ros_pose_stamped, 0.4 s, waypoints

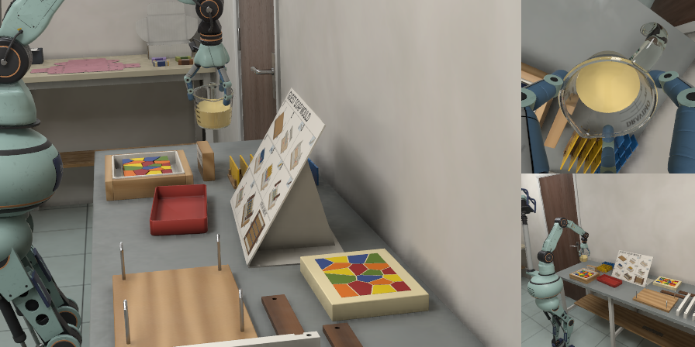R 521 15 184, 2 20 -98, 100 -9 1, 103, tips 0 -60 147, 51 30 147, -51 30 146. Base. Camera 129 -2298 586, 21 94 -26, 97 -23 -3
pose: {position: {x: 0.5212, y: 0.0145, z: 0.1840}, orientation: {x: -0.734, y: -0.672, z: -0.077, w: 0.067}}
gripper: {position: 0.1030}
thumb: {thumb_x: 0.0000, thumb_y: -0.0599, thumb_z: 0.1468}
index: {index_x: 0.0514, index_y: 0.0298, index_z: 0.1467}
middle: {middle_x: -0.0513, middle_y: 0.0298, middle_z: 0.1464}
base: {forward: 0.0000, left: 0.0000, turn_left: 0.000}

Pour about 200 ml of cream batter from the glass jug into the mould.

pose: {position: {x: 0.4353, y: -0.0193, z: 0.1867}, orientation: {x: -0.706, y: -0.690, z: -0.119, w: 0.104}}
gripper: {position: 0.0879}
thumb: {thumb_x: 0.0000, thumb_y: -0.0347, thumb_z: 0.1448}
index: {index_x: 0.0162, index_y: 0.0091, index_z: 0.1396}
middle: {middle_x: -0.0161, middle_y: 0.0099, middle_z: 0.1394}
base: {forward: 0.0000, left: -0.0002, turn_left: 0.000}
